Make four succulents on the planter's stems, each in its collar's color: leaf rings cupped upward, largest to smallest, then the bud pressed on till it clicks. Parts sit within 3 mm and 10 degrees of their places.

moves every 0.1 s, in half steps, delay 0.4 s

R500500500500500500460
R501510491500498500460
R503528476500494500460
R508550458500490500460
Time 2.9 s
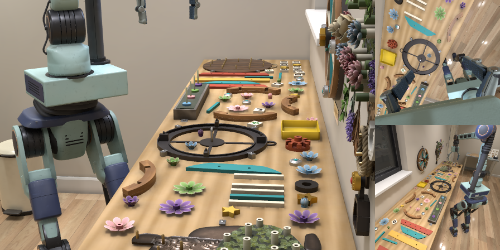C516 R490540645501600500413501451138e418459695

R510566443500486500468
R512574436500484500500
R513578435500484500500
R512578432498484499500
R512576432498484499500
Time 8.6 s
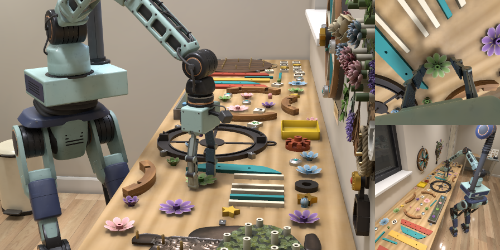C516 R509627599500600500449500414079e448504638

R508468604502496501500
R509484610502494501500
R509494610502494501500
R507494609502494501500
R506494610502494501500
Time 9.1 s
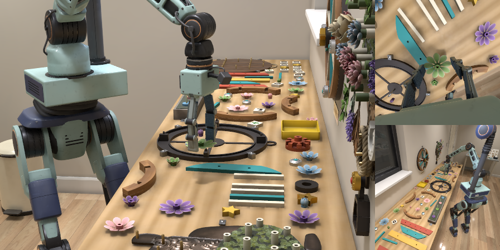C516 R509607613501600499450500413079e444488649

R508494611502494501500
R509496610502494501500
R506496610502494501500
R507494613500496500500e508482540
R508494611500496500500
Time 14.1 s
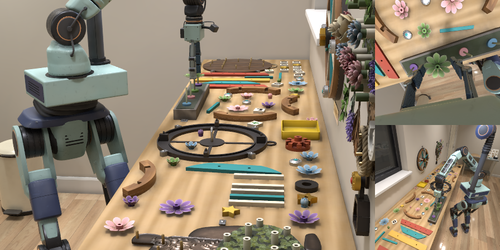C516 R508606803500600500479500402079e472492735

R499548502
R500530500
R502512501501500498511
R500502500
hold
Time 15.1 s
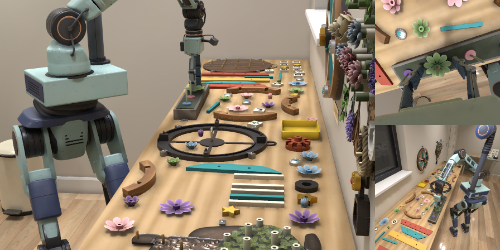C516 R508619803500600500479500402090e476497738

R510418492
R522416481
R547446459499504502500
R569484435499508502500
R583514424500512500500e529518457
R583522424500512500500
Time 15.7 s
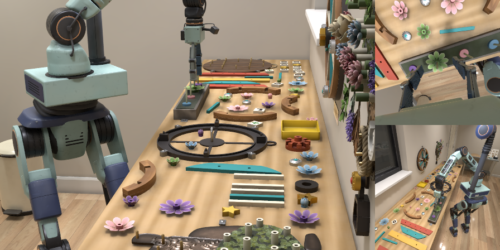C516 R510603801501600500479500402090e472490733

R580528425500512500500
R582532426500512500500
R576546432500512500500
R565558442500510500500
R546564460
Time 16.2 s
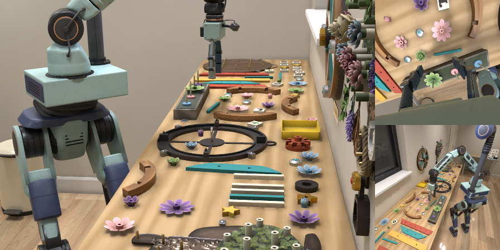C516 R530605782500600500470500405090e479494723

R523556479
R506532494499500497500
hold
R500500500
hold
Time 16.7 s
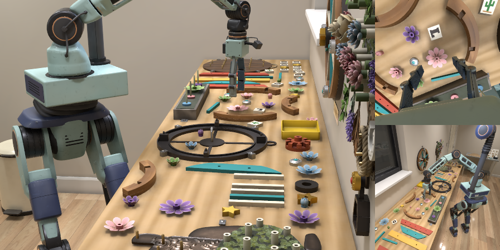C516 R545619769499600500463500407090e487506719

R500504500
R502520501500502500500
R503538502
R504544500500502500500
R502540501
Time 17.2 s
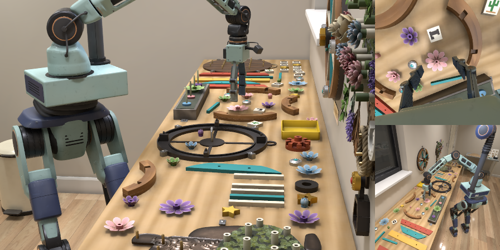C516 R545621769500600500463500407090e487506719

R502524501
R500512500
hold
hold
hold
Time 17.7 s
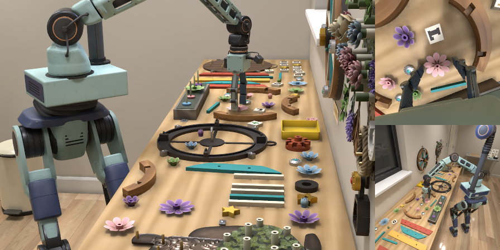C516 R546630769500600500462500408090e490512721

R500500500500500500486
hold
hold
hold
hold
hold
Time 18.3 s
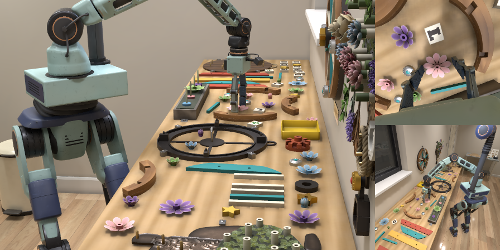C516 R546631769500600500462500408079e490512721

R500474500
R500446500e490472486
R493420500
R479408499500502500500
R456412503500510500500
R432430502500520500500
R418450503499528502500
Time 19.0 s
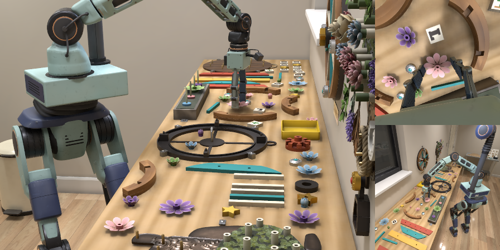C516 R546623769500600500462500408079e487506719

R409462502499534502500
R409472502499536502500
R412476504499536502500
R431482504501528503500
R451488500501520503500
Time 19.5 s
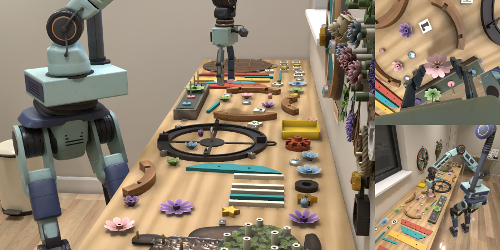C516 R530604769501600500447501415079e473486717

R475496498
hold
R500500500499500502500
R502500501
hold
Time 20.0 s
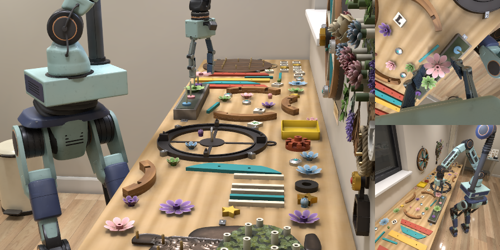C516 R511598770501600500427501432079e462476718

hold
hold
R483506515
R469512530
R465514537
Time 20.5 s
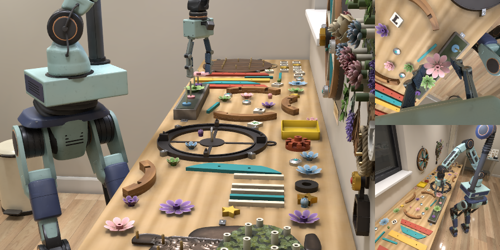C516 R511599770500600500427500432079e462477718

R471512531
R481514519
R493514507
R500514500e509508496
R500514500e509508496
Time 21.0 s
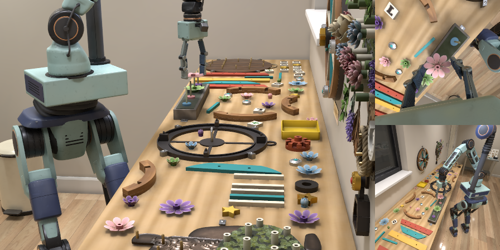C516 R504601776500600500427500432079e461477723

R500516500e509506501
R500514500
R500510500
hold
hold
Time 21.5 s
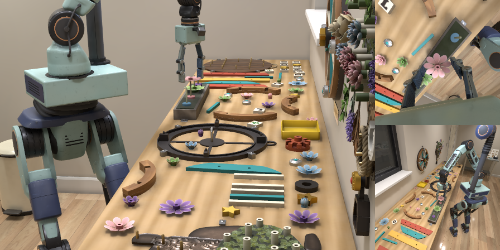C516 R504605777500600500427500432079e463479723

hold
R500524500
R500548500
R500556500
R500550500
R500530500501500498500
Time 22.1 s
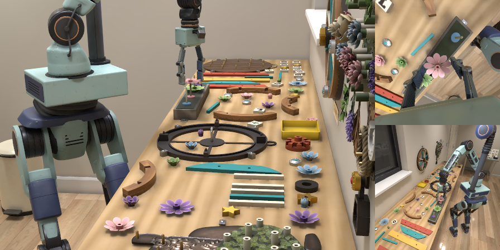C516 R504607777500600500427500432079e465480724

R500512500501500498511
hold
R500500500
hold
hold
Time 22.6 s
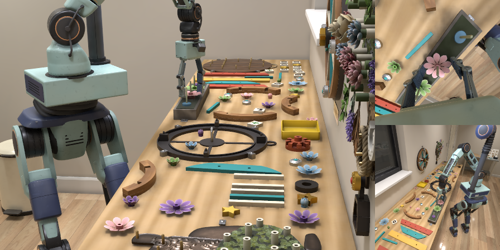C516 R504619777500600500427500432079e469485727

hold
hold
hold
R500474500
R501446498
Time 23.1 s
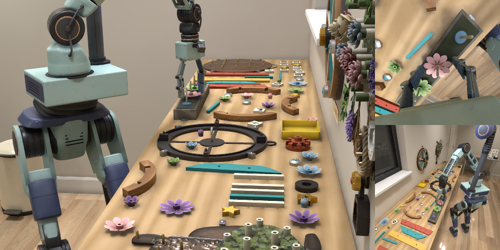C516 R504619777500600500427500432090e469485728

R500420493
R498412480
R495430445
R493462410499498502500
R494490393499496502500
R493502387499494502500
